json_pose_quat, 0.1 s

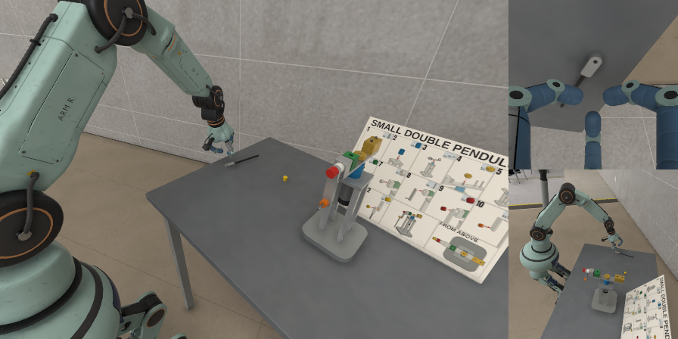R 557 161 72, 35 9 -93, 17 97 15, 24, tips 0 -20 133, 17 10 132, -17 10 132. Base. Camera 38 -462 529, 61 56 -56, 69 -72 4
{"arm": {"position": [0.557, 0.161, 0.072], "rotation": [0.171, 0.096, 0.979, 0.061], "gripper": 0.024, "thumb": [0.000, -0.020, 0.133], "index": [0.017, 0.010, 0.132], "middle": [-0.017, 0.010, 0.132]}, "base": [0.000, 0.000, 0.000]}

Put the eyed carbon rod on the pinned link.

{"arm": {"rotation": [0.172, 0.095, 0.979, 0.060], "index": [0.017, 0.009, 0.133], "middle": [-0.017, 0.010, 0.133]}}
